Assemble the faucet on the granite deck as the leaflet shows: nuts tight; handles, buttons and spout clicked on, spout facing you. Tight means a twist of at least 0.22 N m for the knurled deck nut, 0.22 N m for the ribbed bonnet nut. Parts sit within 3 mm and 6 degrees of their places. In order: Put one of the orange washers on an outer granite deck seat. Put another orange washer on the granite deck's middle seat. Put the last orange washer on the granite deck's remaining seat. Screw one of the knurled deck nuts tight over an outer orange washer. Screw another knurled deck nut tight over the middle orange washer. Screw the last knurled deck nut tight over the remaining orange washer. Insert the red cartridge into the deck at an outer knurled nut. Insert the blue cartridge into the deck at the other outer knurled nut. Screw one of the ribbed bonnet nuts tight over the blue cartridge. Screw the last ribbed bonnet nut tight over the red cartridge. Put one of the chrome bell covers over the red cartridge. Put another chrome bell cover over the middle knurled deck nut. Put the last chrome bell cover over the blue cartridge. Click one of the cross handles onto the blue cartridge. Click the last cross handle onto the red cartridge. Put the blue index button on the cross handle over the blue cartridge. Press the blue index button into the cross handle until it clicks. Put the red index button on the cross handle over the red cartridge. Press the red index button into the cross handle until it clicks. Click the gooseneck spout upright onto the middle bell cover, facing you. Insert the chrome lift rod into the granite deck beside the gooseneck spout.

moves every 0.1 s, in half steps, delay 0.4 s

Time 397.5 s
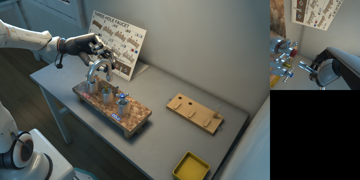C544 R470621414573517433568496573016t522545677i534583679m509583677r486561579l469560572e400553343

R501514498496500498500
R499504497
hold
hold
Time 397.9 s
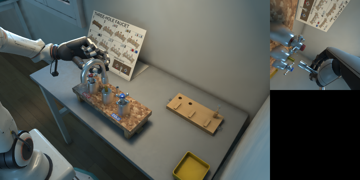C544 R466622411575506434566497575016t522545677i534583679m509583677r486561579l469560572e399553345

R501498498499502502500
hold
hold
R502500496
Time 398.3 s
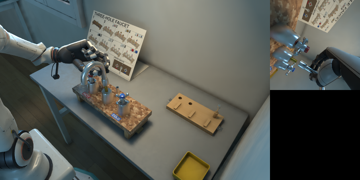C544 R466624411575504434566497575016t522545677i535583679m509583677r486561579l469560572e399553347

hold
R502502496
R503504495
R504508493
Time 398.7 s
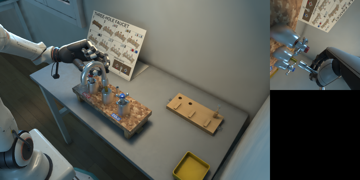C544 R466624411575505433567498574016t522545677i535583679m509583677r486561579l469560572e399553347

R501508494499502502500
R499510497
R501510498
R501510498
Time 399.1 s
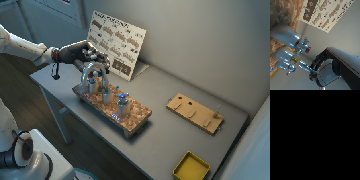C544 R466625411575505433567497574016t522545677i535583679m509583677r486561579l469560572e399553347

R501508498
R501510498
R502510496
R502510496
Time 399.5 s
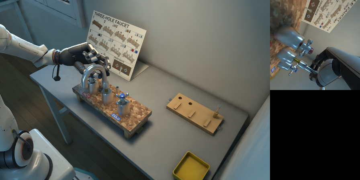C544 R466628410574505433567498574016t522545677i535583679m509583677r486561579l469560572e399554349

R501510498
R501510498
R502508496
R502508496
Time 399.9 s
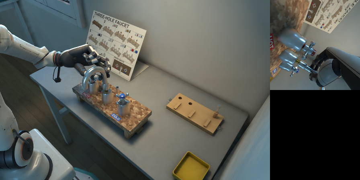C544 R466630410574505433567498574016t522545677i535583679m509583677r486561579l469560572e399554351

R501506498
R501506498
R502504496
R502502496
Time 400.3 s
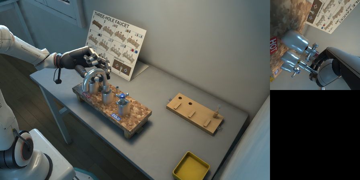C544 R466633410574505433567498574016t522545677i534583679m509583677r486561579l469560572e399555353

hold
hold
hold
R502502496
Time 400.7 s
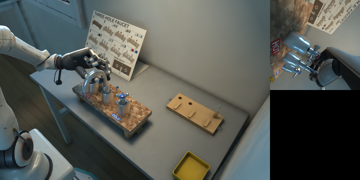C544 R466634410574505433567498574016t522545677i534583679m509583677r486561579l469560572e399555354

R502504496
R500506496
R500508496
R502510496t505537485m498485493
R502512496
R500514496
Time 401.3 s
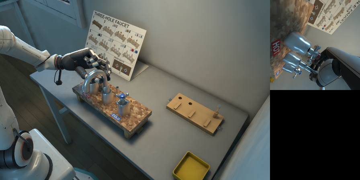C544 R466635411574505433567498574016t522545676i534583679m509583677r486561579l469560572e399555354

R503514495t505536486m500484492
R501516494499500502500
R503500499500500500500
R502496496
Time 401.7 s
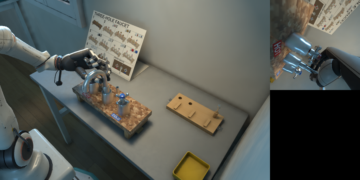C544 R466635411574505433567498574016t520546676i534583679m508584677r486561579l469560572e399555355

R500500496499500502500
R500500496
hold
hold
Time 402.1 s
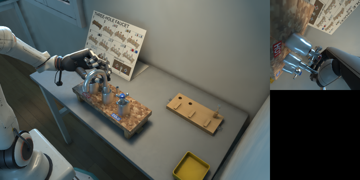C544 R466635411574505433567497574016t519546676i534583679m509584677r486561579l469560572e399555355

R501498494
R499496493
R499494493
R501494494
R501494494
hold
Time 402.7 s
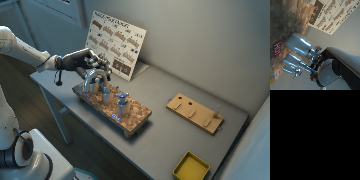C544 R466635411575505433567498575016t519546676i535583679m509584678r486561579l469560572e399555355

hold
R501496494t502518494i498489496m499491496
R501498494t499500500i500499500m500499500
Rt500499500i500501500m500501500
Rt500499500i499501500m500501500
Rt500498500i499502500m500501500
Rt500497500m500502500
Rt501493500i500511499m500508499r500498505l501498505
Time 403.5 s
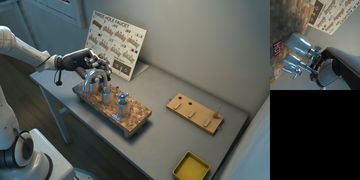C544 R466635411575505434567498575018t520545676i535584679m509585678r486561579l469560572e399555354

Ri500513499m500510499l500498505
Rt501497500i499507499m500506500r500497509l501497508
Ri499500499r500499506l500499505
R495496502i500497500r500501505l500500504
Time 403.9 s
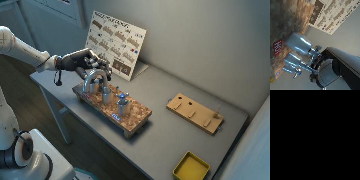C544 R466635410574505433567498574023t519543676i534587679m509588678r486561579l469560572e399555354

R482490514t501500500i500498500m500499500r500500503l500500502
R473486523t501504500i500497500m500496500r500499504l501499504
R473482523502502501500t501502500i500499500m500499500l501499503
R480472517503502504500t501512497i499494498m499495498r500499499l501500499
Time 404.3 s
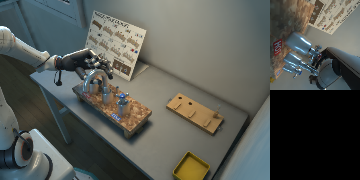C544 R466635410574505433567498574038t521538676i534597678m509596678r486558589l469556580e399555354

R492450507507504508500t500502500i500497500m500498500r500499501l501500500
R502430501512506512500t500507499i499496500m500496499r500500499l500500499
R508416497514508516500t499494502i500503501m500501501r500500501l500500501
R518420495515508514500t500501500i500499500m500499500
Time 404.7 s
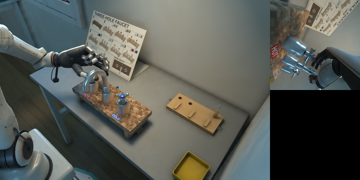C544 R461632414574505433567498574032t521540676i534594678m509594678r486558593l470555584e397556356

R542432492515508514500t500496501i501501500m500501501
R568454489515508514500
R592474485517508515500
R604490482519508516500
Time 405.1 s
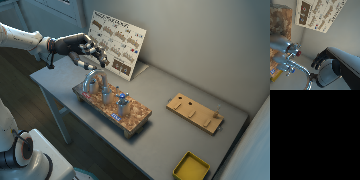C544 R460622416571514431570498572022t522546675i533590678m509590677r486557593l470555583e398553346

R609500482522508515500
R606506483524508514500
R606512483524508514500
R607516481522506513500
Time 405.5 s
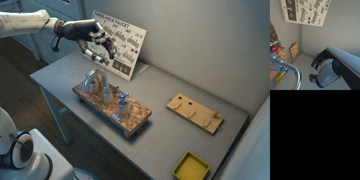C544 R474610414562533429575499566028t522542676i534591678m509591678r486557593l470556584e400552338

R607518481522506513500
R605518482525506512500
R605518482525506512500
R605518480523506511500
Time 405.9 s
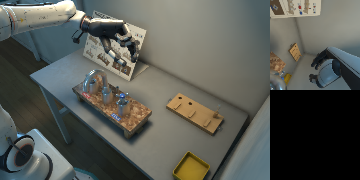C544 R496612411551551431581499559028t522542676i534591678m509591678r486557593l470556584e403552339

R608518479523508511500
R605518480526508511500
R606518479526508511500
R606520479527508509500
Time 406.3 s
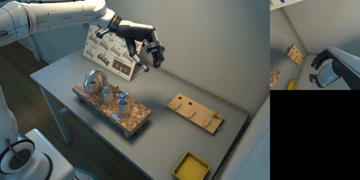C544 R519617408539568437585500553028t522542676i534591678m509591678r486557593l470556584e410553343

R606520479527508509500
R606520479525508508500
R604522479525508508500
R604526479525508508500
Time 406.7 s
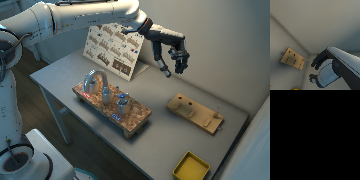C544 R541621404527581448589501547028t522542676i534591678m509591678r486557593l470556584e421556348

R603528477527510509500
R600534478528510507500
R597544479526510506500
R587554482524510505500
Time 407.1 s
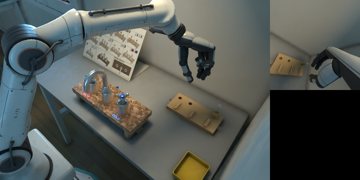C544 R564626401516591462592500540028t522542676i534591678m509591678r486557593l470556584e438564352

R562562486522508504500
R537566489521508503500
R515570492521508503500
R504568497519506503500
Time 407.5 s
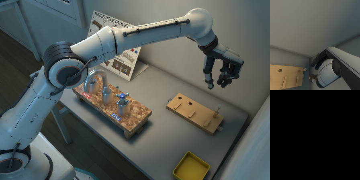C544 R585633398506598479594501533028t522542676i534591678m509591678r486557593l470556584e457578353

R499552497513504502500
R496534500
R496518500503502499500
hold
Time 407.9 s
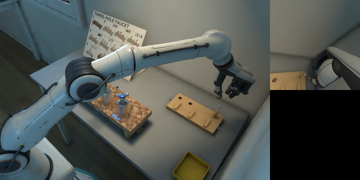C544 R595647396501600494596501528028t522542676i534591678m509591678r486557593l470556584e466586351

hold
hold
hold
hold
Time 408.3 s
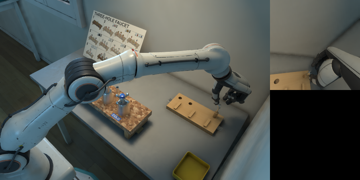C544 R595655396500600500597500526028t522542676i534591678m509591678r486557593l470556584e466585350

hold
hold
R496498500
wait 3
R496498500
R496502500
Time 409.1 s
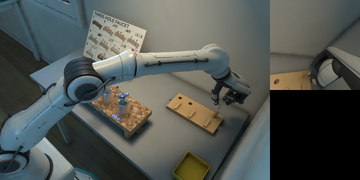C544 R595655396500600500597500526028t522542676i534591678m509591678r486557593l470556584e466585350

R496506500
R496510500
R496510498
R498508499
R498508499
R497508501
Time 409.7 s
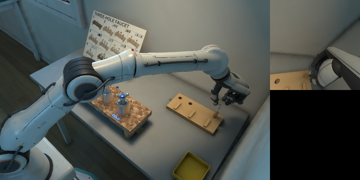C544 R594656396500600500597500526028t522542676i534591678m509591678r486557593l470556584e465585350

R498508499
R498508499
R496510498
R496510500
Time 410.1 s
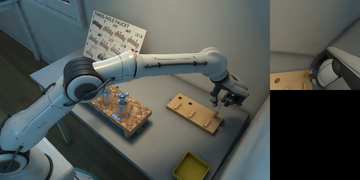C544 R594659396500600500597500526028t522542676i534591678m509591678r486557593l470556584e466585350

R498508499
R498504499
hold
R498498499
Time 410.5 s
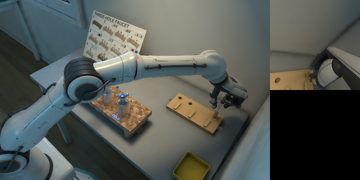C544 R594661396500600500597500526028t522542676i534591678m509591678r486557593l470556584e466585350

hold
Rt500501500m500499500
Rt500505500i500496500m500495500
hold
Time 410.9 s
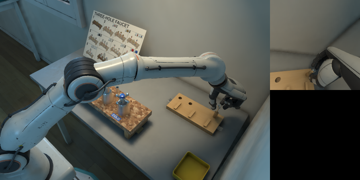C544 R594663396500600500597500526028t522542676i534591678m509591678r486557593l470556584e466585350

Rt500504500i500496500m500495500
Rt500504500i500496500m500495500
Ri500496500m500495500
Rt499504500i500496500m500495500
Rt499504500i500496500m500495500
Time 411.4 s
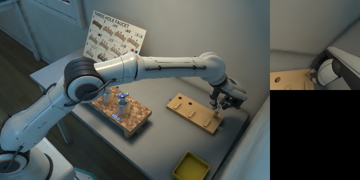C544 R594663396500600500597500526020t522546676i534588678m509587678r486557593l470556584e466585350

Rt500504500i500496500m500495500
Rt500502500i500496500m500498500
Rt500499500i500495500m500500499
Rt500504499i499499500m500497499
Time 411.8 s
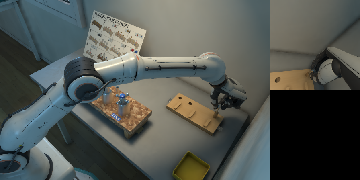C544 R594663396500600500597500526010t521551677i534583678m509581678r486557593l470556584e466585350

Rt501508497i499499499m500496498r500501497l500500498
Rt501509498r500500496l501501496
Ri499498499r500500496
Ri499497499r500500496l501501496
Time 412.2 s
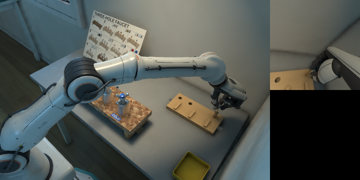C544 R594663396500600500597500526007t521551677i534579678m509579678r486557593l470556584e466585350

Rt500506498r499500496l501501497
Rr499501496l500501497
Rr500501496l500501497
hold
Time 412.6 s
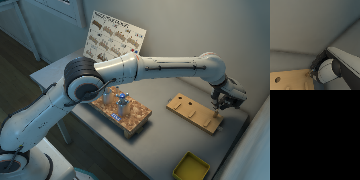C544 R594663396500600500597500526004t521553677i534581678m509578678r486557589l470557580e466585350

R497488501r500501497l500501497
R497474501
R498464499r499502498l500501498
R496464498
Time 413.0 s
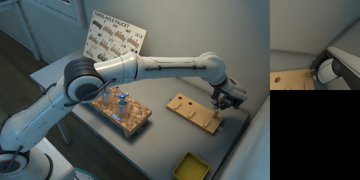C544 R594663396500600500597500526004t521553676i534581678m509578678r486558584l470558576e466585350

R498466499
R497464501
R497464501
R496464498500498500500
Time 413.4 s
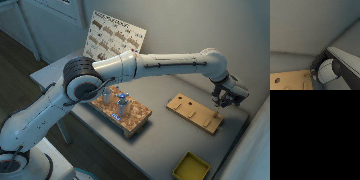C544 R594658396500600500597500526004t521553676i534581678m509578678r486560581l469559573e465585350

R494466499499494502500
R493468501500488500500
R478472505500482500500
R458474508500478500500t500507498i499496498r500501499
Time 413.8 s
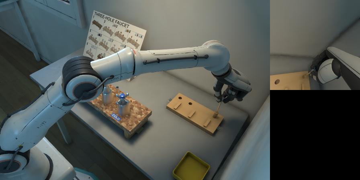C544 R594651397500600500597500526004t521553676i534581678m509578678r486560581l469559573e465584350

R438476514502472501500t500508498m499496499
R428478516502466501500t500509497i499495498
R425480517502464501500m500495498r500501499l500500499
R424480519501464503500
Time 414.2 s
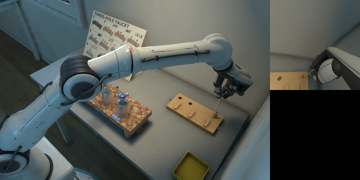C544 R591645397500600500593500536004t521553676i534581678m509578678r486560581l469559573e464583349

R421480519501462503500
R422482518501464503500
R421482517501464503500
R422482518501464503500
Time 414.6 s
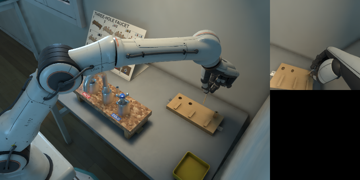C544 R578641400501600500583499555003t521554676i534581678m509577678r486561580l469559573e454572346

R421482519501462503500
R421484519500462504500
R421484519500462504500
R421484519500464504500
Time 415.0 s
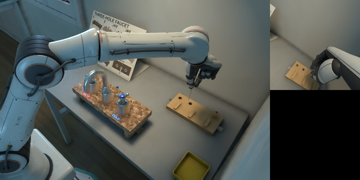C544 R559637405501600500563499578003t521554676i534581678m509577678r486561580l468559572e445565343

R422482518501464503500
R423484516501464503500
R421482517500462504500
R421482519500462504500
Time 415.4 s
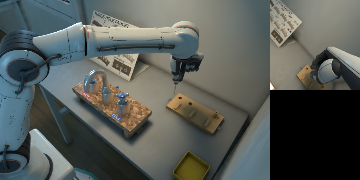C544 R543634409501600500538500592003t521554676i534581678m509577678r486561580l468559572e438561342

R421484519500462504500
R422484518500464504500
R422484518498464504500
R421484517498464504500
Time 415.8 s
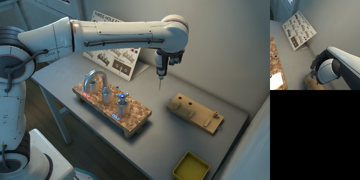C544 R526630413502600500511500599003t521554676i534580678m509577678r486561580l468559572e432558341

R422484518500462504500
R422484518500462504500
R424486519498464504500
R422488518498464504500
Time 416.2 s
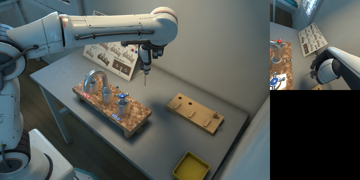C544 R510627417502600500484500599003t521554676i534580678m509577678r486561580l468559572e427556341

R430490515500468504500
R438494512501472503500
R455502509499478502500
R472510507498482504500
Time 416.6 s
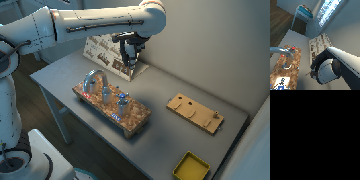C544 R493624421501600500457500590003t521554676i534580678m509577678r486561580l468559572e422555341

R488518503498488504500
R496524500499494502500
R499518497499496502500
R499508497
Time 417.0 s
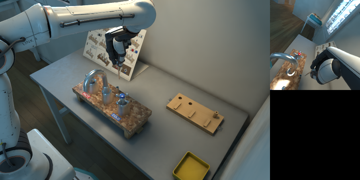C544 R481624424501600500440501580003t521554676i534580678m509577678r486561580l468559572e419555341

hold
hold
hold
hold
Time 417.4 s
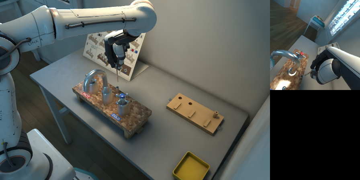C544 R480628424500600500436500577003t521554676i534580678m509577678r486561580l468559572e421555343

hold
R501500498
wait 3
R499498497
R498502495
R495504491
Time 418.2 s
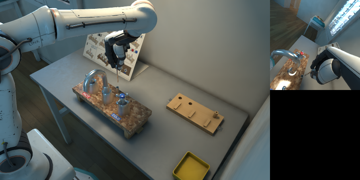C544 R481628424500600500436500577003t521554676i534580678m509577678r486561580l468559572e422555343

R494506490
R495506493
R497508496
R499508497
R501510498
R500510500
